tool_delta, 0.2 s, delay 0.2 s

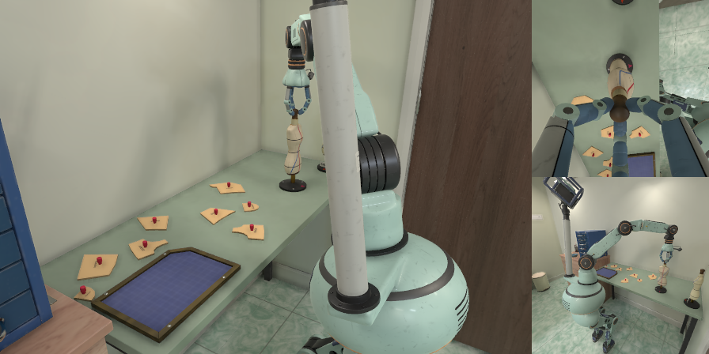R 106 333 1404, 0 100 -1, 34 -1 -94, 19, tips 0 -18 146, 14 8 145, -16 9 146. Base. Camera 631, 0 39 92, 100 0 0

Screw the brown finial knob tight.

R499500498500500461506t500496501i502501500m498501500 B500500500
